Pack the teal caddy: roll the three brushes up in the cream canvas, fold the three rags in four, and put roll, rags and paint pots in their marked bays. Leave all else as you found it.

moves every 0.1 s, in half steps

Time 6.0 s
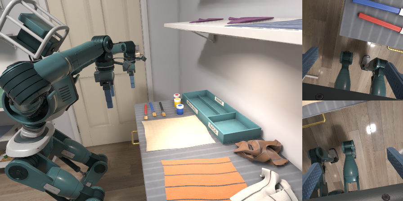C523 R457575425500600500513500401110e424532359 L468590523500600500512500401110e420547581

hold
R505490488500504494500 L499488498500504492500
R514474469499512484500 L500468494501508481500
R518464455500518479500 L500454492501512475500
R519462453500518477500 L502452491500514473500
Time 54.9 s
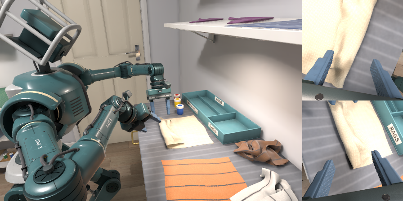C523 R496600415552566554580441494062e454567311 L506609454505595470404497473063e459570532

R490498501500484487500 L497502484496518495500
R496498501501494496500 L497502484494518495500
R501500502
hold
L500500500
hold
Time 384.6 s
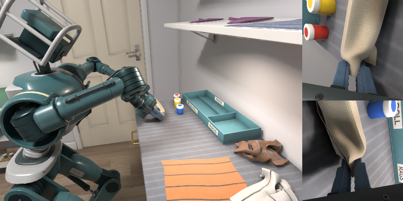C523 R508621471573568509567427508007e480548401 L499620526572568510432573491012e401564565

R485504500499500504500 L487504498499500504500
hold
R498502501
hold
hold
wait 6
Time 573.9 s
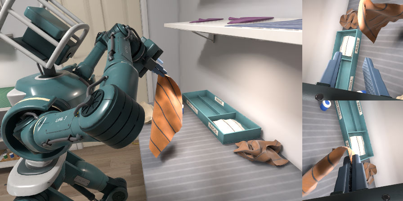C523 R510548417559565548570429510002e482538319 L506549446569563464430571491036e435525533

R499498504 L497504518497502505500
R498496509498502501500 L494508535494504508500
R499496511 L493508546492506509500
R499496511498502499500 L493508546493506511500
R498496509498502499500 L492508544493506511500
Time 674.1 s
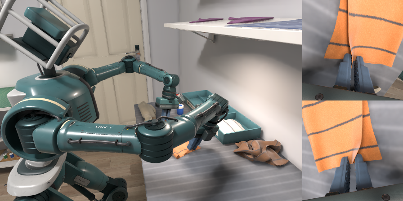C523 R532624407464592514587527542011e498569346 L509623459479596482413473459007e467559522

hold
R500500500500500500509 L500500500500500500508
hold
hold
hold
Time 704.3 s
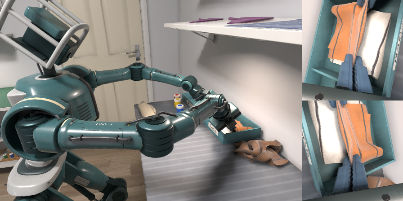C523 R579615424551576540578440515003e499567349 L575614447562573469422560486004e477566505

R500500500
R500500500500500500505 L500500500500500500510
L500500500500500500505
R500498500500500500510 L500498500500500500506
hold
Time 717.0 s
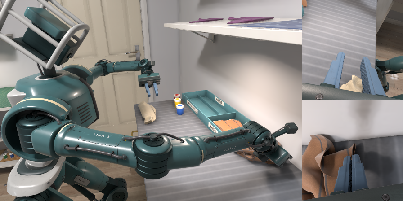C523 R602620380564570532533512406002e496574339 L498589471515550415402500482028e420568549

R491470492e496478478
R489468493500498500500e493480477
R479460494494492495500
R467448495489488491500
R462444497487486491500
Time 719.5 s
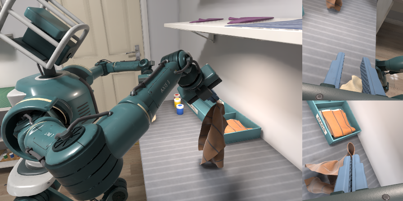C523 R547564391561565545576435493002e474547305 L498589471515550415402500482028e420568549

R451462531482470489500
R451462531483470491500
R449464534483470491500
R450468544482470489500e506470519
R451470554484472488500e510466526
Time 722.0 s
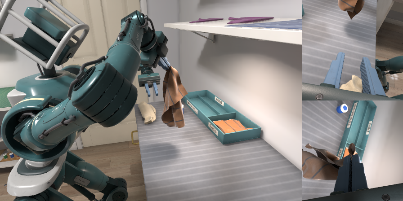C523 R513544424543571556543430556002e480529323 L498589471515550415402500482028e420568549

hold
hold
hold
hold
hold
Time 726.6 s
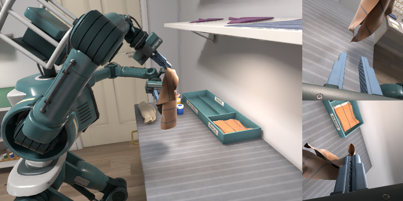C523 R516545424571571499571429499002e474509350 L507591453516535408406477476022e435572545

R500502500498528501500 L511502480495498504500
R500502500500528500500 L511502482493498506500
R499500498500528500500 L509502483493498506500
R499500498500528500500e490490538 L509502483495496506500
R500500500500530500500 L511502482495496506500e512518492
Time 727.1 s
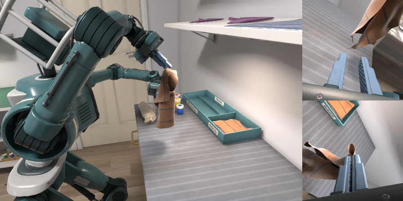C523 R516545423567571478568429479002e472507361 L511592448517531406408471474022e439574543

R498500501500528500500 L511504480493498506500
R498502501500528500500e486492537 L511504482493498506497
R498502499500528500500e476486538 L509500481493496504500e512514492
R498500499500526500500e473486537 L508502483495496504500e510518493
R500500500500516500500 L505502490497498503500
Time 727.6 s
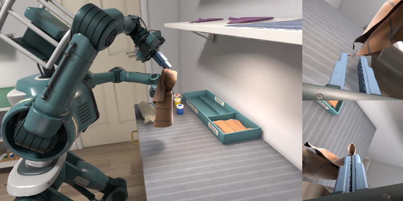C523 R515545423560571462560429463002e467504371 L513592443517526405410465474019e442579541

hold
hold
hold
hold
hold
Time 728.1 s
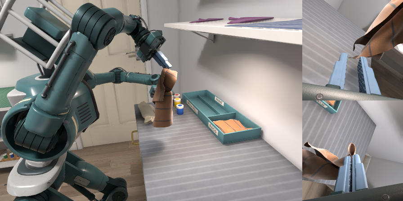C523 R515545423558571460559429460002e467504372 L514592442518525405411464474019e443579540

hold
hold
hold
hold
hold
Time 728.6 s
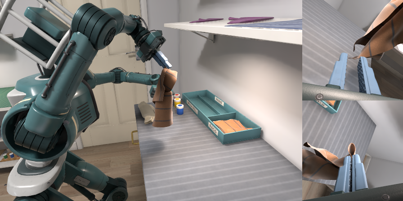C523 R515545423558571460559429460002e467504372 L514592442518526405411464474019e443579540

hold
hold
hold
hold
hold
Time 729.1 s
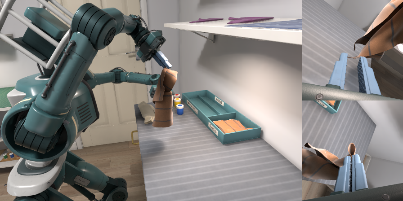C523 R515545423558571460559429460002e467504372 L514592442518526405411464474019e443579540

hold
hold
hold
hold
hold
hold
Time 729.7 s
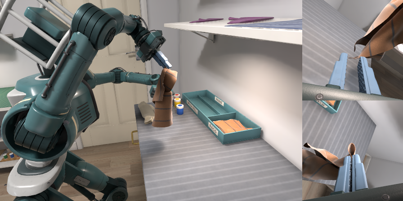C523 R515545423558571460559429460002e467504372 L514592442518526405411464474019e443579540

hold
hold
L501506481497500505500
L503514462494500508497
R500500500 L503518453495500510500
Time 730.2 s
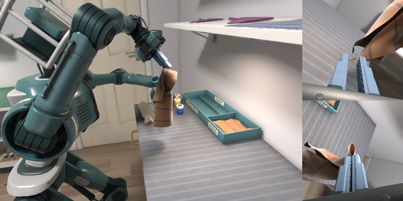C523 R515545423558571460559429460002e467504372 L514594437517524404412460475016e445581539

L503516455495500510500
L502512464
L503508474
L503506476
L506506477
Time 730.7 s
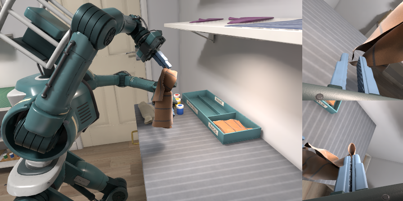C523 R515545423558571460559429460002e467504372 L515597429516523404413456476016e451584534

L504504478
L503504476
L503506476
L504506478
L503502489498498501500
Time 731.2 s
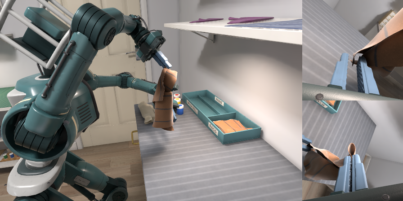C523 R515545423558571460559429460002e467504372 L516598422516523404413456475016e455585531

hold
L500500500500500500500
hold
hold
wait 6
L504502493
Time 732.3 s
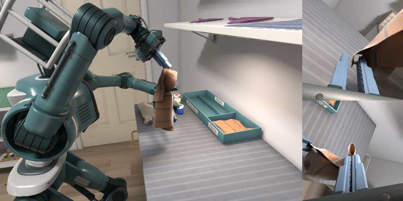C523 R515545423558571460559429460002e467504372 L516598422516522404414456475016e455585531

L508502483
L508502479
L507502481
L503500489
hold
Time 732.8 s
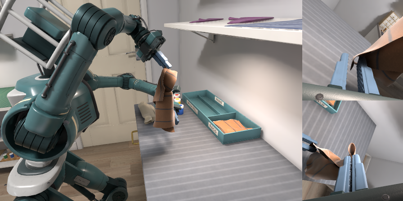C523 R515545423558571460559429460002e467504372 L517599417516522404414456475016e458586528

L500500500
hold
hold
hold
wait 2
L500500500500500500484
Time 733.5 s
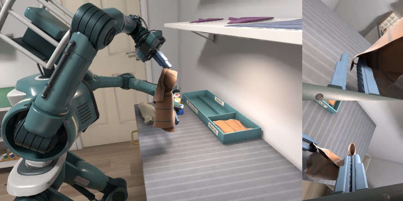C523 R515545423558571460559429460002e467504372 L517599417516522404414456475016e458586528

hold
hold
hold
hold
hold
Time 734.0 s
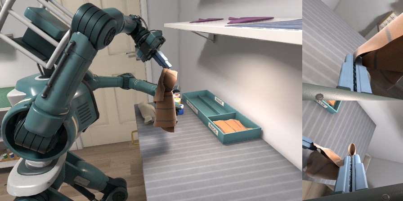C523 R515545423558571460559429460002e467504372 L517599417516522404414456475002e458586528

hold
hold
hold
hold
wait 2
R504504484504488501500 L492490517510504491500
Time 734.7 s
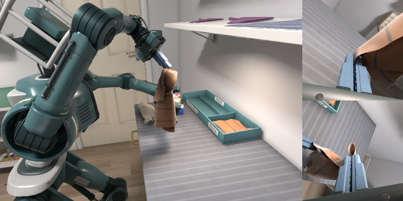C523 R515545423558571461559429461002e467504372 L517599418516523404413457475002e458586528

R508506471506474500500 L482478532518508484500
R510506462508468500500 L480472537523510481500
R508506464509468502500 L480474539523510479500e484450524
R509506466509470502500e502508416 L480476539523510481500
R509506466506470500500e498512417 L480474539523510481500
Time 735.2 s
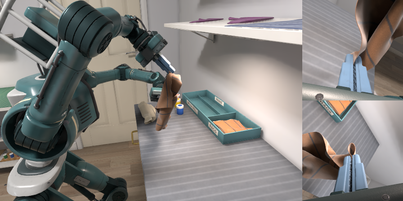C523 R518547414566573482568432473002e469505350 L512592428514538409406477476002e454573534

R506506465506470500500 L482474539523510479500
R507508467509470502500 L484474536521510479500
R505512475509474503500 L488474529521512479500
R502516485511480507500 L493472519521514479500
R500518487513482509500 L496472516521514479500
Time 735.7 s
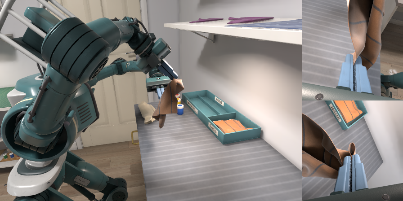C523 R519551407565576507576437486002e470512330 L509584437514555418401503486002e450565538

R500518487513482509500 L496472516519514480500
R499518488512482507500 L496470514519514480500
R499518488512484507500 L496470514520514477500
R500518487513482509500 L496472516520512477500e498470499
R500518487513482509500 L496472516519512480500e496468499
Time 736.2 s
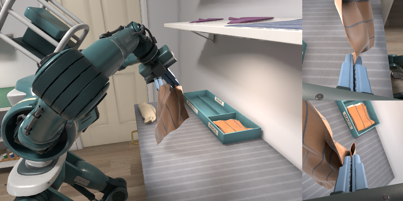C523 R519555403557578526582443492002e470522317 L507577441516566426403523499002e450558537

R499518488513482509500 L498470515519514480500
R499518488512482507500 L498470515521514479500
R500518487512482507500 L496470516520514477500
R499516488513482509500 L496470516520514477500
R499516488513482509500e489532470 L496472516519514480500
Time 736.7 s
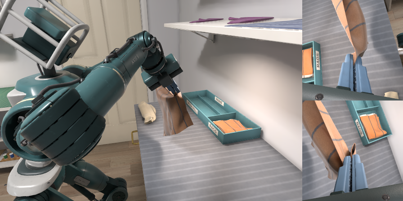C523 R518561400544577546587451501002e469533307 L507568445522576438412542520002e449551536

R499518488513484509500 L498470515519512480500
R494524493514484513500 L502470506517510478500
R492530500515486516500 L505470494513510480500
R490532503518486518500 L505470490511510480500
R489532505518486520500 L506470492510510478500
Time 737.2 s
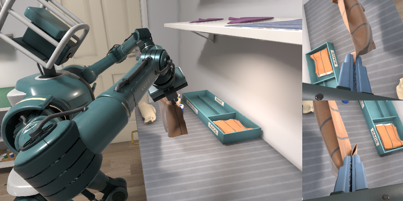C523 R516568400525573563592462507002e467543301 L507560445532578446424555535002e451546534

R489532505518486520500 L505468490510508478500
R489532505518486518500 L505468490511508480500
R487532504518486518500 L505468490511510480500
R487532504518486520500 L507468489508510479500e500480492
R488532503518486520500 L508468491508508479500
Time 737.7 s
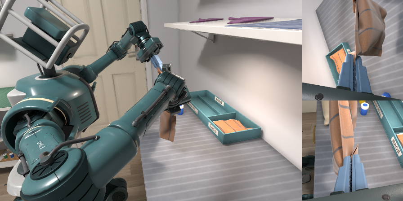C523 R513576402504563578596477514002e468553298 L509552442543576451439565546002e452541531

R488534503518486520500 L505468490511508480500
R487536506516488520500 L508470483509510481500
R486538510516490520500e507526502 L510474478505510482500
R485540513516490520500e507526502 L510474478503512482500
R484540509514492519510e507528504 L508476479503512482500
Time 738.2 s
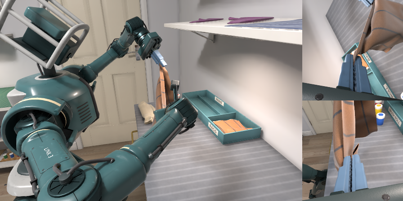C523 R509585405486546588598491520002e469561298 L511546436550572451456569557002e454537527

R488532501508494514507e502518501 L506482486503508489500
R491520497503498510512e500510500 L503488495501504496500
R493508498502498506500 L501498498500504500500
R493508496502498506516 L501500496498506501500
R494508495504500505500 L500502494
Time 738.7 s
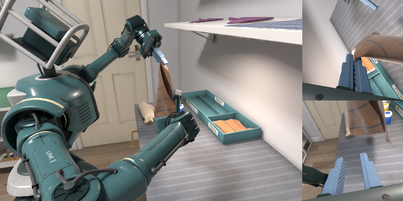C523 R507589404481541589598498522026e469565298 L512544434550570449461571559002e456537526

R494508493504500505500 L501500496500504500500
R495504485e489516491 L499500498e502502499
R496500474 Le498498501
R497498470
R497496470502500499500
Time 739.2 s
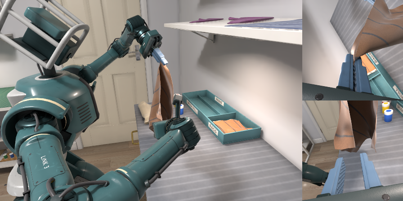C523 R506590398480539590598500522026e465567295 L512544434549570448462571560002e456537526

R497498470
R495498470502500501500
R497498482
hold
hold
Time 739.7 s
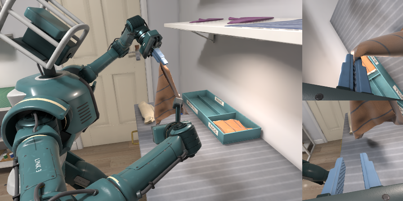C523 R505589393480537591598500522026e461568292 L512544434549570448462571560002e456537526

hold
hold
hold
hold
hold
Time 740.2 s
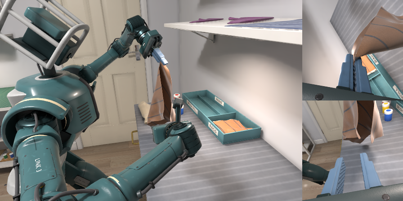C523 R505589393480537591598500522026e461568292 L512544434549570448462571560002e456537526

hold
hold
hold
hold
hold
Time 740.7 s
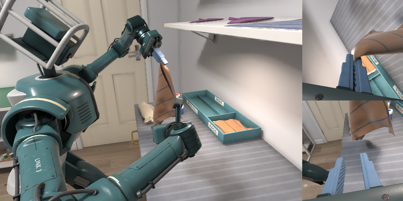C523 R505589393480537591598500522026e461568292 L512544434549570448462571560002e456537526

hold
hold
hold
hold
hold
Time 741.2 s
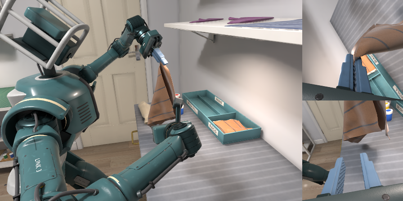C523 R505589393480537591598500522026e461568292 L512544434549570448462571560002e456537526

hold
hold
hold
hold
hold
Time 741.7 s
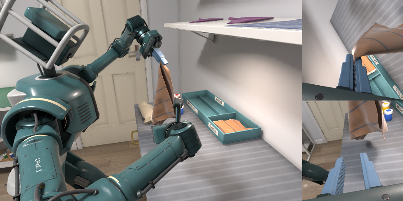C523 R505589393480537591598500522026e461568292 L512544434549570448462571560002e456537526

hold
hold
hold
hold
hold
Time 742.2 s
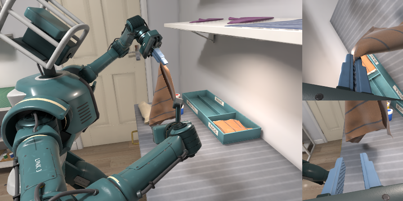C523 R505589393480537591598500522026e461568292 L512544434549570448462571560002e456537526

hold
hold
hold
hold
hold
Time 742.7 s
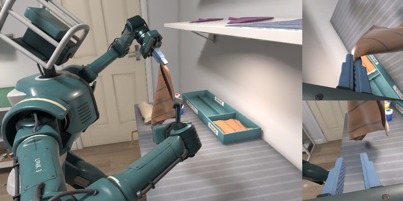C523 R505589393480537591598500522026e461568292 L512544434549570448462571560002e456537526

hold
hold
hold
hold
hold
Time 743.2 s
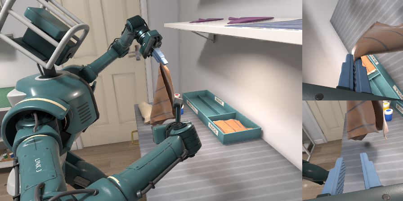C523 R505589393480537591598500522026e461568292 L512544434549570448462571560002e456537526

hold
hold
hold
hold
hold
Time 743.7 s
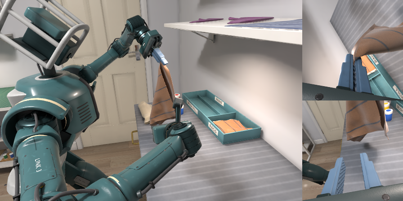C523 R505589393480537591598500522026e461568292 L512544434549570448462571560002e456537526

hold
hold
hold
hold
hold
hold
